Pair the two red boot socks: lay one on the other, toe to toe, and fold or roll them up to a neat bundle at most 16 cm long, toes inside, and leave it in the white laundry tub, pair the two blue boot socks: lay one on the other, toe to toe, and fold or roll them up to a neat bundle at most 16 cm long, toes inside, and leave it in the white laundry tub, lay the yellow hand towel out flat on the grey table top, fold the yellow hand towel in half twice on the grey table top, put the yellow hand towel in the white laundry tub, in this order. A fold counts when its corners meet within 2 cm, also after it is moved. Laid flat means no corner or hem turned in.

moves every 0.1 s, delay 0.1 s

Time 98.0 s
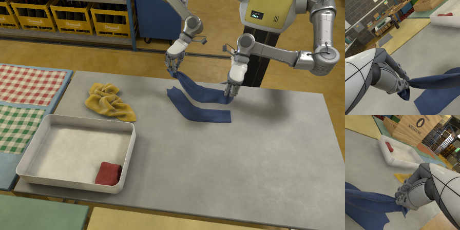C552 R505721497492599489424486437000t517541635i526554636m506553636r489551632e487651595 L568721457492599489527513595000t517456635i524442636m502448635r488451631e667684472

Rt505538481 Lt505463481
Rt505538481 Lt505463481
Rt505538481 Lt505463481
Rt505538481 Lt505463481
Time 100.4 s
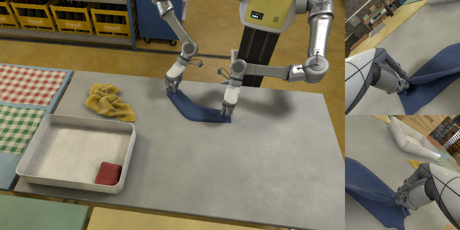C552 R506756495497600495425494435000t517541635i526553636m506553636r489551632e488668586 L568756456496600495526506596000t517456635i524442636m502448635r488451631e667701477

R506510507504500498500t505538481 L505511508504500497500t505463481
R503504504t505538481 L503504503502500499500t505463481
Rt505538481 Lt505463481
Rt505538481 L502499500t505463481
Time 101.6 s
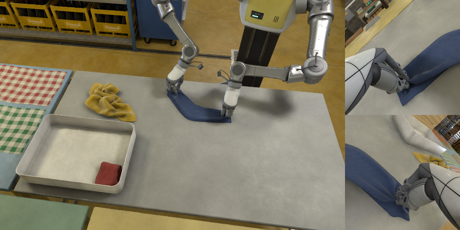C552 R508760498499600500425499434000t517542635i526553636m506553636r489551632e488670585 L570760459499600500526500597000t517456635i524442636m502448635r488451631e667704478

Rt505538481 Lt505463481i496523489
Rt504531486i496486494m500493496r500504500 Lt503471486i497517492m503506496r500495501
Rt500508495i499507501m501510500r500511500 Lt500494496i500499498m504491500r499479504
Rt497482500i499524501m501523499r500524502 Lt497519500i501482500m503477501r499475501
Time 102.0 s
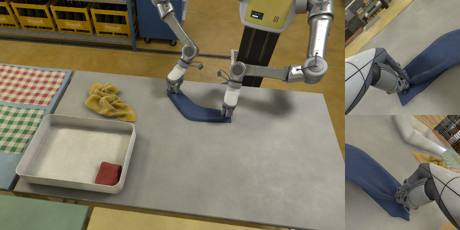C552 R508760498499600500425499434000t518547633i527552635m506554636r489554632e488670585 L570760459499600500526500597000t518455635i523441636m504447635r488447632e667704478

Rt496475502i499522500m501525500r500525501 Lt496525500i502480499m502477501r501480499
Rt496476502i499516500m500517500r500515499 Lt496524500i501481499m501485499
Ri499510499r500507498 Lt498510499i500492499m500491499r501492499
Lt500502500i500498500m500495500
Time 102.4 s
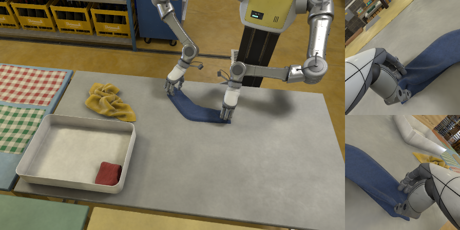C552 R508760498499600500425499434038t514523634i525576636m507580636r488579632e488670585 L570760459499600500526500597041t514479634i525420635m507423635r489423632e667704478

Rt500499500
Ri500501500
hold
R502492501 L502488500
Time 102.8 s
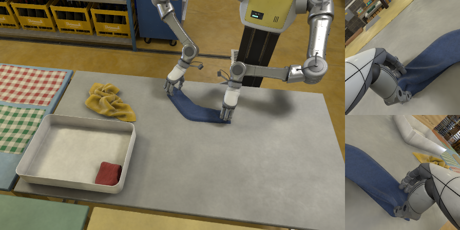C552 R508760498499600500425499434043t514521634i525581635m506580636r488581631e488670585 L570760459499600500526500597044t514479634i525419635m507419635r489418631e667704478

R502482501500499500500 L504474500500501500500
R500474502500491500500 L519466499500506500500
R500472503500480500500e496477519 L539466497500512500500e545478484
R499477503500471500500 L554469496500517500500e564474484
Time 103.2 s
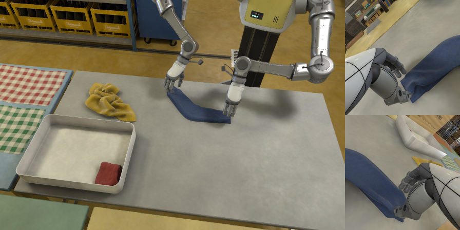C552 R507753498499600500431500428043t514521634i525581635m506580636r488581631e488666588 L575750459499600500532500595044t514479634i525419635m507419635r489418631e671700475

R500485503500467500500 L561473495501520500500
R498492504500465500500 L563476495501521499500
R497494504500464499500 L563476495501521499500
R497494504500464499500 L563476495501521500500e577466511
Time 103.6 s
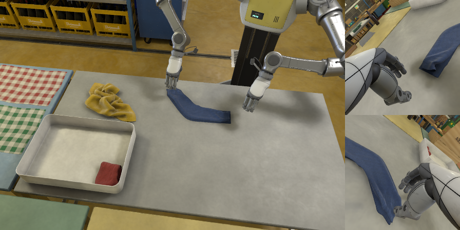C552 R507748499499600500473500404043t514521634i525581635m506580636r488581631e486658598 L600739457500600500557500582044t514479634i525419635m507419635r489418631e701689471

R498493504500465499500 L563477495501520500500e574462517
R499494503500472500500 L552481496500516500500e555466517
R499495502499482500500 L534487497501511500500e534477513
R499497501500488500500 L522491498501508500500
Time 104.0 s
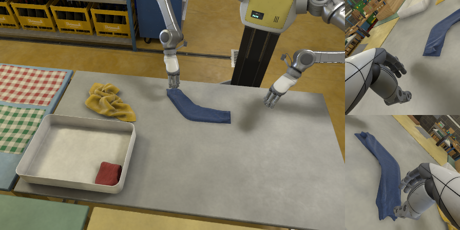C552 R506745500499600499520500402043t514521634i525581635m506580636r488581631e488646598 L624730455499600500577501563044t514479634i525419635m507419635r489418631e733673479

R500499501501490499500e508478480 L519493498501506500500
R500498501500490500500 L519493499500506500500
R496497501500491502500e508483483 L520492500500506500500
R497497502500490502500e501500496 L522491500500507499500
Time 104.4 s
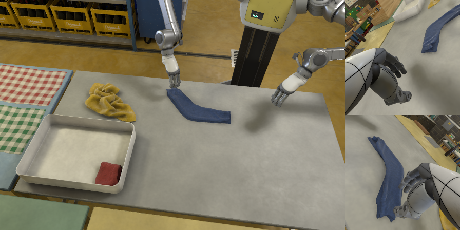C552 R505745500500600499533499406043t514521634i525581635m506580636r488581631e491639592 L630727454499600500582501557044t514479634i525419635m507419635r489418631e739669482

R503498504501486500500 L530488498500510499500
R503497504501485499500 L534486497500511500500
R502497503500491499500 L523490499500507501500
R502498502500497500500 L509496500
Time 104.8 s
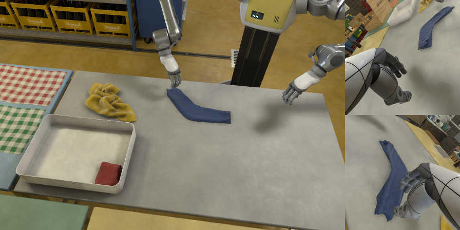C552 R505744501500600499549500413043t514521634i525581635m506580636r488581631e489643594 L643723453499600500589501545044t514479634i525419635m507419635r489418631e749660489

hold
R500500500 L500500500501500499500
hold
hold
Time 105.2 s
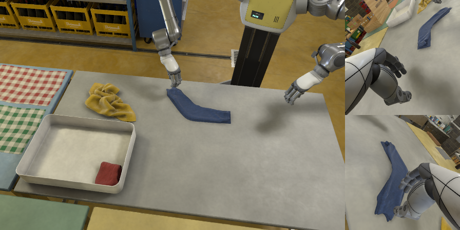C552 R505744501499600499550500414043t514521634i525581635m506580636r488581631e489644595 L643723453500600501590500544044t514479634i525419635m507419635r489418631e750659491

hold
hold
hold
L500500500
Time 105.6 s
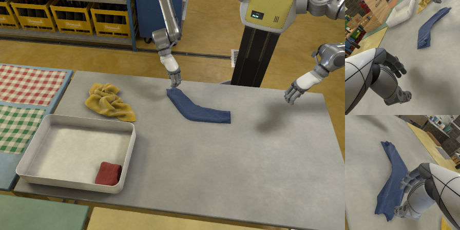C552 R505744501499600499550500414043t514521634i525581635m506580636r488581631e489644595 L644722453500600501590500544044t514479634i525419635m507419635r489418631e750659491

R501499502
hold
hold
R500500501
